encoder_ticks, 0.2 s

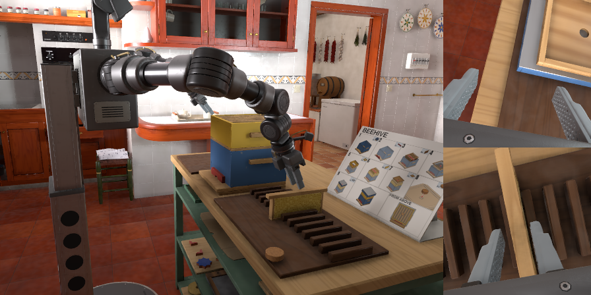R joints 104 73 -123 95 -48 -10 -63, 537 -568 127, 42 -5 -91, -12 -99 0, 31. L joints 111 47 -117 110 -51 -21 -38, 632 299 251, 61 -9 -79, -13 -99 2, 86. Torso joints 826. Base. Camera -128 -1323 470, 45 86 -23, 89 -46 1
3226,2877,650,3131,1504,1938,1333,31,3314,2578,719,3302,1464,1813,1617,86,826,0,0,2048

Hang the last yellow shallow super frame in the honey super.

3205,2875,648,3127,1529,1931,1332,31,3314,2578,719,3301,1464,1813,1617,86,826,0,0,2048
